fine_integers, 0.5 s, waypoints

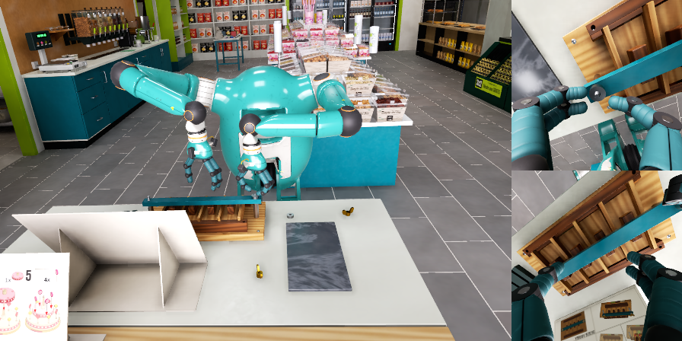R 390 -199 163, -1 0 -100, 49 87 0, 91, tips 0 -57 146, 12 51 147, -12 51 147. L 388 -27 115, 2 1 -100, -48 -87 -2, 27, tips 0 24 129, 12 -20 131, -12 -20 131. Base. Camera 1518 65 696, -91 -7 -40, -5 100 -5
38983,-19866,16306,-7891,-30362,48,9145,0,-5723,14610,1152,5135,14686,-1151,5128,14697,38758,-2738,11520,-30270,7827,-225,2681,0,2411,12927,1152,-2003,13088,-1152,-1958,13085,0,0,0

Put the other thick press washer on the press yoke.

38981,-19865,16302,-7892,-30361,48,5367,0,-4124,14115,1151,2770,13063,-1152,2766,13074,38814,2302,14716,-31250,-147,-207,3658,0,2751,12928,1152,-2636,13080,-1152,-2547,13076,2,1,0
